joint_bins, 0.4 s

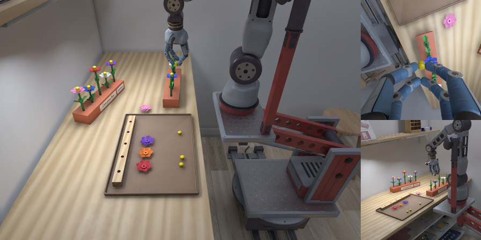R joints 10 -9 137 -12 54 13, 574 -93 217, -5 -16 -99, 96 -28 -1, 12, tips 18 -12 146, 18 15 146, -18 6 146, -18 -7 146. Torso joints 358. Base. Camera 576 927 658, -1 -80 -60, -100 1 1

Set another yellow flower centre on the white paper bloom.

185 138 107 130 124 46 0 128 128 128 128 128 128 128 128 128 128 128 128 128 128 128 128
